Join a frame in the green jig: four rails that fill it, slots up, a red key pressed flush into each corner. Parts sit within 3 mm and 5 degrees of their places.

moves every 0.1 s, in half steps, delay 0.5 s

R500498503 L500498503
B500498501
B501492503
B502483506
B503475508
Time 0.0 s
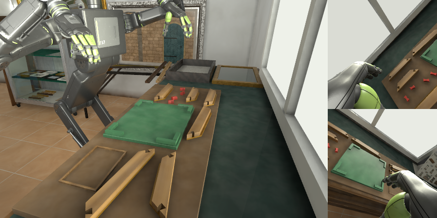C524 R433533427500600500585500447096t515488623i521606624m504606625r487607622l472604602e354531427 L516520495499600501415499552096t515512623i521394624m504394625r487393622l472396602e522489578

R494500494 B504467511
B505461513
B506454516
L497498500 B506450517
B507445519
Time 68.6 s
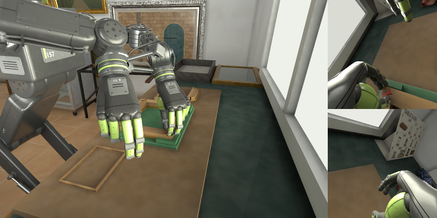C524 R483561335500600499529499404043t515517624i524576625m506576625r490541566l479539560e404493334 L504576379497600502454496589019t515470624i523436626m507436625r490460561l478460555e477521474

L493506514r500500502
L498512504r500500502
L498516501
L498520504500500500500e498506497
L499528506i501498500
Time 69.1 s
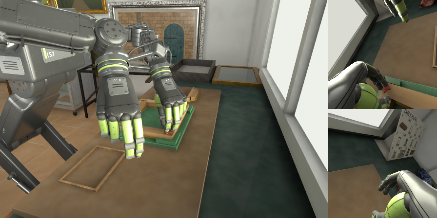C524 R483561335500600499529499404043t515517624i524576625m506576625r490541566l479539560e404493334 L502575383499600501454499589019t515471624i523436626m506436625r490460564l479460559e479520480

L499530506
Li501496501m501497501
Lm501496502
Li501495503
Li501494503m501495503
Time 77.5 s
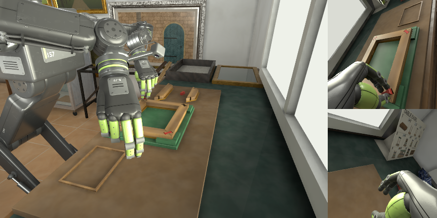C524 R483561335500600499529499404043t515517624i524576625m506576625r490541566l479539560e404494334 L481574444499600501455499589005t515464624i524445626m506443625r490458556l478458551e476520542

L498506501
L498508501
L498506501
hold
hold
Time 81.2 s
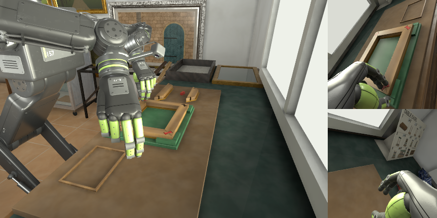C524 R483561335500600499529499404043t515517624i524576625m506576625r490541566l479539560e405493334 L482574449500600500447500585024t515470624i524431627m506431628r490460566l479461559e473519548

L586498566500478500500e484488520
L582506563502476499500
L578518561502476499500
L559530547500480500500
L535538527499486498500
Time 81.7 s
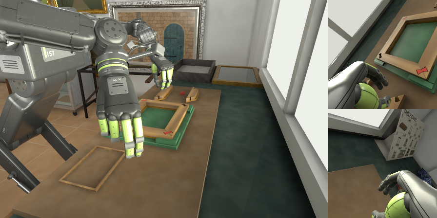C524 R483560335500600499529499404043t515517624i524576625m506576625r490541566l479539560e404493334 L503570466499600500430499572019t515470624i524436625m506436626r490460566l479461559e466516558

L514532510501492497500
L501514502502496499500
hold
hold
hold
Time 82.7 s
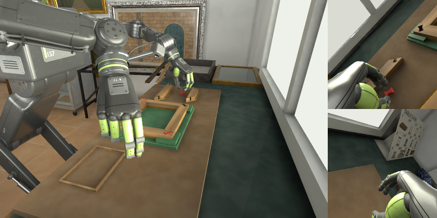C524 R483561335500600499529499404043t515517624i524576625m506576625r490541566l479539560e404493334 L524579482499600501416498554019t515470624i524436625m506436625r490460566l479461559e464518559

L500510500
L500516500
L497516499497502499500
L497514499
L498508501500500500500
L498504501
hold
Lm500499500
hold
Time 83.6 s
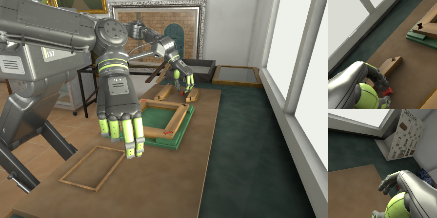C524 R483561335500600499529499404043t515517624i524576625m506576625r490541566l479539560e404493334 L524582481499600500416499555019t515470624i524436625m506436625r490460566l479461559e465519559

hold
hold
Lm500498500
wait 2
L498498501
Lt500495500i499505500m500504501
hold
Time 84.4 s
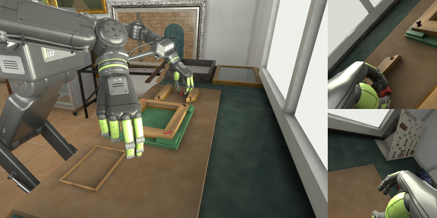C524 R483561335500600499529499404043t515517624i524576625m506576625r490541566l479539560e404493334 L524583482499600500416499555019t515470624i524436625m506437625r490460566l479461559e465520559

Lt500495500i500506500m500505500
Lt500495500i500506500m500506500
Lt500495500i500506500m500506500
Lt501499499i500501499m500501499
Lt501494498i499502499m500502498r500500499l500499500
Lt501489496i499504498m499504497r500500497l501499498
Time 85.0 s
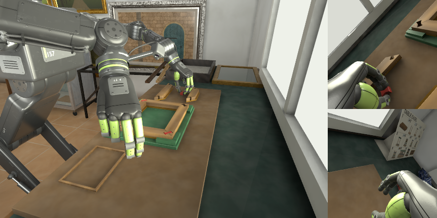C524 R483561335500600499529499404043t515517624i524576625m506576625r490541566l479539560e404493334 L524583482499600500416499555011t515466624i523440626m506439626r490460566l479461559e465520559

Lt501488496i499505498
Lr500500497l501500497
L498490501500498500500i499506498m500505498r500500497
L498474501500496500500r500500497l500500498
L497456492499488498500r500500497l500500498
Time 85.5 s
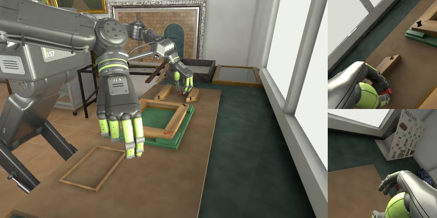C524 R483561335500600499529499404043t515517624i524576625m506576625r490541566l479539560e404493334 L524583482499600500416499555007t515464624i524443626m507442625r490460565l479461559e465520559

L497444481501476497500
L496448464502468499500r500499497l500499498
L494458447500464500500e539488450
L493476435500462500500
L495486430500462500500r499499499l500499498
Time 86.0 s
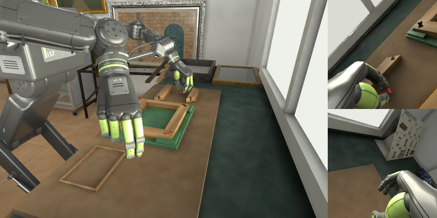C524 R483561335500600499529499404043t515517624i524576625m506576625r490541566l479539560e404493334 L524580482499600500415499552005t515463624i524444625m506442625r490460561l479461555e465518559

L495494430500464500500
L495498430500464500500
L493498431500464500500r500499499e536500405
L493498428500462500500
L495498430500462500500
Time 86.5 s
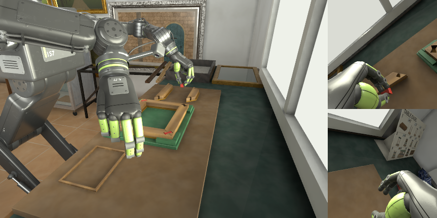C524 R483561335500600499529499404043t515517624i524576625m506576625r490541566l479539560e404493334 L523570469500600500403500523005t515464624i524444625m506442625r490459558l479459553e475517545

L495498430500464500500
L494502432500464500500
L493508435500464500500
L495512448502470499500
L497516466502478499500
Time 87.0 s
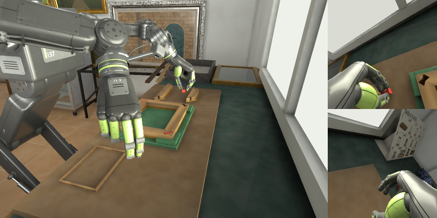C524 R483561335500600499529499404043t515517624i524576625m506576625r490541566l479539560e404494334 L522570449499600500401499488005t515464624i524444625m506442625r490458556l478459551e483518520

L499514484499486498500
hold
L499500503
hold
hold
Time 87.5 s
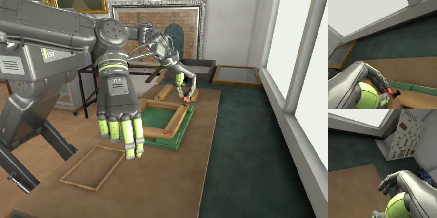C524 R483561335500600499529499404043t515517624i524576625m506576625r490541566l479539560e404493334 L521572432499600501409500458005t515463624i524444625m506442625r490458556l478459551e483521496

L498502504497496507500
L499506506493492512500
L499506506495494508500
L499506506
L499506503
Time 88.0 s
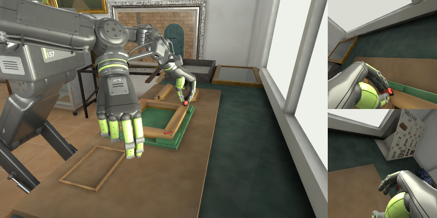C524 R483561335500600499529499404043t515517624i524576625m506576625r490541566l479539560e404493334 L521574431500600500411500454005t515463624i524444625m506442625r490458556l478459551e483522495

L499506503e499500498
L498504501e499496496
hold
hold
hold
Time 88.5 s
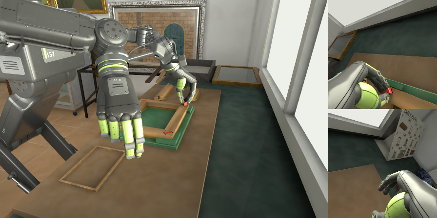C524 R483561335500600499529499404043t515517624i524576625m506576625r490541566l479539560e404493334 L521576431495600498413494451005t515463624i524444625m506442625r490458556l478459551e483523495

Lt500494498i499503499m500503499
Lt500500499i500501500m500501500
Lt500502500i500498500m500498500
Lt500504500i500495500m500495500
Lt500505500i500492500m500493500r500501502l500501501
Li500492500m500495500l501503503
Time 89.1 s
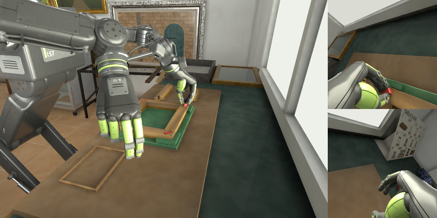C524 R483561335500600499529499404043t515517624i524576625m506576625r490541566l479539560e404493334 L521577431495600498413494451006t514464624i524444625m506442625r490458556l478459551e483523495

Lt501502500i500493500m500497500r500501506l500502505
Lr500501504
L497496502501500497500l500500502
L490488499505500492500i500502501r500500502l501500502
L484486494505500492500r500500502
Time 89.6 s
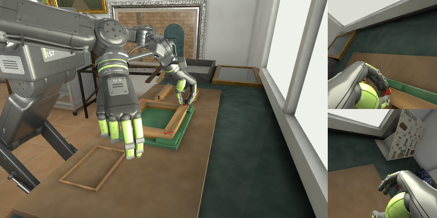C524 R483561335500600499529499404043t515517624i524576625m506576625r490541566l479539560e404493334 L521577431495600498413494451018t514470624i523438625m506437625r490459558l478460552e483523495

L475492488502500496500m500501500r500500502l501500502
L477502491r500500502l500500502
L489508498r500500502
L497512502r500500502
L499516503
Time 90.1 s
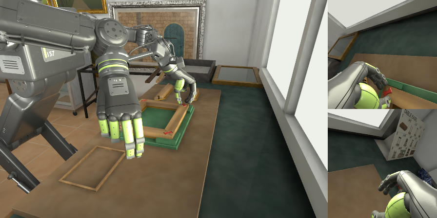C524 R483561335500600499529499404043t515517624i524576625m506576625r490541566l479539560e404493334 L520575430499600500413499451020t515470624i523435626m507435625r490460563l479461557e483522493

L497522502
L497528502i501499500m500499501
L497532502i501498500
hold
Li501496502m500497502
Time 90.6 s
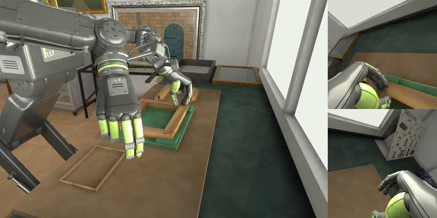C524 R483560335500600499529499404043t515517624i524576625m506576625r490541566l479539560e404493334 L517577429500600500413500451018t515470624i523437625m506437625r490460566l478461559e482523492

Li501495502m500496502
Li501494503m500495503
L493520500t500513500i502479502m500479502
L493502500t500523500i502466501m499466501
L500480514t500520500i502464500m499465500
L509454539499502503500i500470497m499474498e511470536
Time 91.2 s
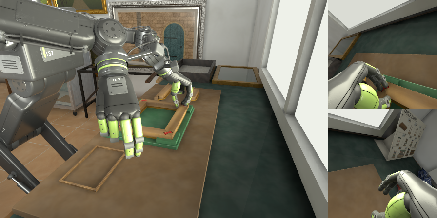C524 R482561335500600499529499404043t515517624i524576625m506576625r490541566l479539560e405493334 L518577429502600500413502450016t515470624i523439624m506439624r490460566l478461559e482524492

L513440563i499498499m501499500
L516450583498502501500i499510501m501510501
L519464595500504500500i500512502m501512501
L523472597i500507501
L524476595500502500500m500503500e494480585
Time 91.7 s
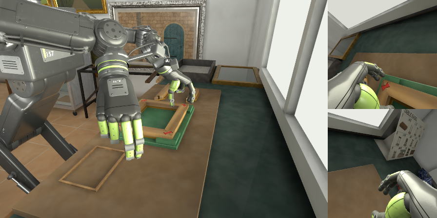C524 R483561335500600499529499404043t515517624i524576625m506576625r490541566l479539560e405493334 L518573431499600501413500452076t515492624i525401624m505402624r490460566l478461559e483521495

L523478590
L518480579500502500500
L511484557
L507490536500502500500
hold
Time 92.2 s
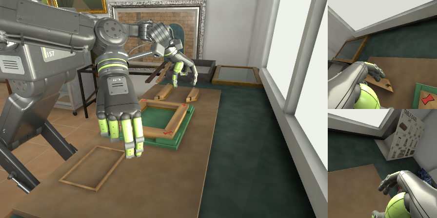C524 R483561335500600499529499404043t515517624i524576625m506576625r490541566l479539560e404494334 L524563455500600500411500454066t515493624i524413625m506413625r490460566l478461559e484516519

hold
L497498499
hold
hold
hold
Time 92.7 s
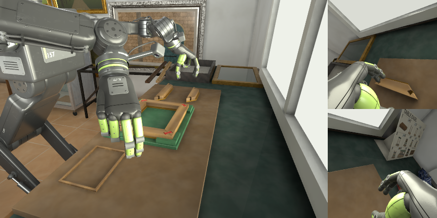C524 R483560335500600499529499404043t515517624i524576625m506576625r490541566l479539560e404494334 L527560469499600500411499455065t515493624i524413625m506413625r490460566l478461559e481514531

hold
hold
hold
hold
hold
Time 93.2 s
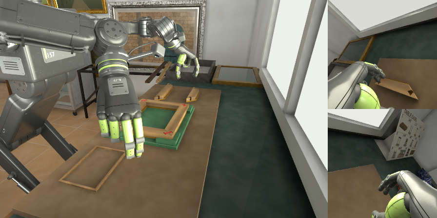C524 R483561335500600499529499404043t515517624i524576625m506576625r490541566l479539560e404494334 L527560469499600500411499455065t515493624i524413625m506413625r490460566l478461559e481514531

hold
hold
hold
hold
hold
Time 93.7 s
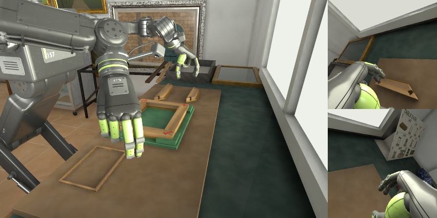C524 R483561335500600499529499404043t515517624i524576625m506576625r490541566l479539560e404494334 L527560469499600500411499455065t515493624i524413625m506413625r490460566l478461559e481514531

done
